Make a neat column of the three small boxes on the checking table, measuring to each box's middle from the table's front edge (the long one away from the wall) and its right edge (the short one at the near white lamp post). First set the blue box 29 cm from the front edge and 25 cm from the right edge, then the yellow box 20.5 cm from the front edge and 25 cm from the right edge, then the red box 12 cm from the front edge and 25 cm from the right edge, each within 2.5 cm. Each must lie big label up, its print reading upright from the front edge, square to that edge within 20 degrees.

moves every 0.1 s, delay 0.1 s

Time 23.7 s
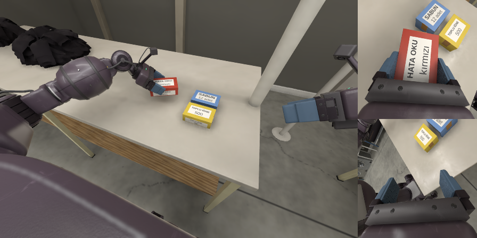C549 R570560307431563535569543558094e629589231 L485590372577563508509501400079e387571310

L520501443499517500500
L520500443500517500500
L520501443500517500500
L520501445500516500500
L521504449499515500500
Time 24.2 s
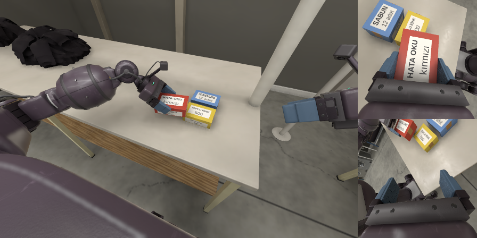C549 R570560307431563535569543558094e629589231 L497591341576563483477501403079e387574309

L523508455499513500500
L524515469500509499500
L522519483
L517517493500501500500
L511511497
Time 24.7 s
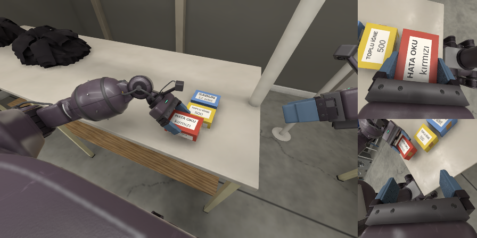C549 R570560307431563535569543558094e629589231 L509597324572563471462501407079e395581310

L505505499
L501502500
hold
hold
L506506500
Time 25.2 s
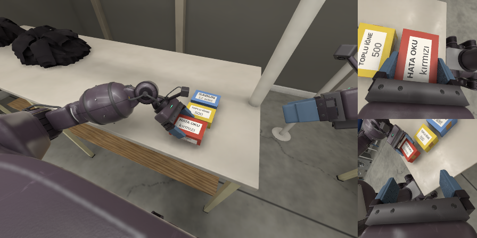C549 R570560307431563535569543558094e629589231 L511600324572563471462500407079e396582311

L511513501499500499500
L511516501
L506514501500500500510
L502508500500500500505
L500503500500500500500
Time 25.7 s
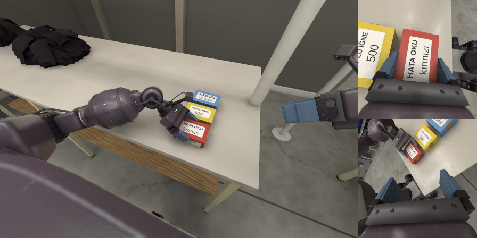C549 R570560307431563535569543558094e629589231 L514606324572562470462500407079e400586310

hold
hold
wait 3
L495492502
L490483505500500500510
L484476507
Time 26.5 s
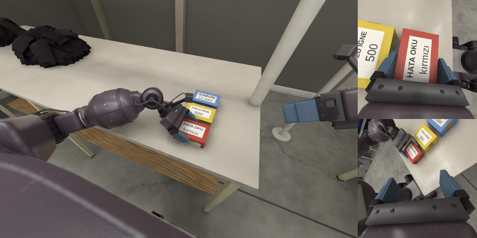C549 R570560307431563535569543558094e629589231 L514605324572562470462500407084e399586310

L481472508
L475468510
L472466512
L472468511
L476473510
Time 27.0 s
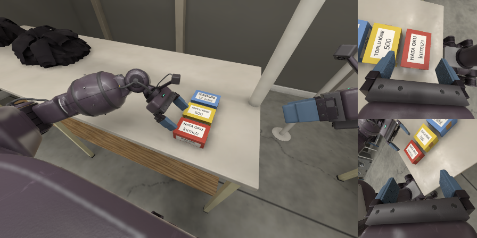C549 R570560307431563535569543558094e629589231 L503590329572562471462500407094e390575311

L483481507
L490488505
L495494502
L498498501
hold
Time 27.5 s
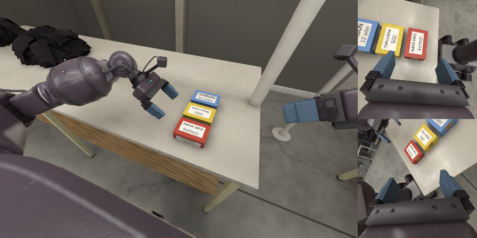C549 R570560307431563535569543558094e629590231 L495581332572562470462500407094e385568310

hold
hold
hold
hold
hold
